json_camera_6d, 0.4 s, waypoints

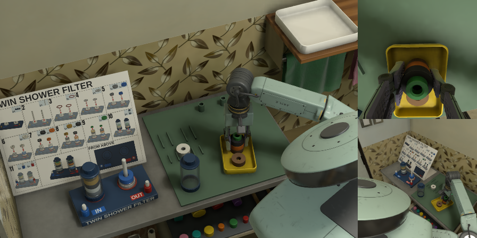R 183 70 1878, 3 70 71, 100 -5 0, 42. Base. Camera 1443, -3 -70 -71
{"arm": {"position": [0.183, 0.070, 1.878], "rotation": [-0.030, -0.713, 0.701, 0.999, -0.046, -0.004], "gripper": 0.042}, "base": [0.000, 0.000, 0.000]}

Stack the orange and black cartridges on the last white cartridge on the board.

{"arm": {"position": [0.179, 0.062, 1.871], "rotation": [-0.031, -0.712, 0.701, 0.999, -0.047, -0.004], "gripper": 0.034}, "base": [0.000, 0.000, 0.000]}
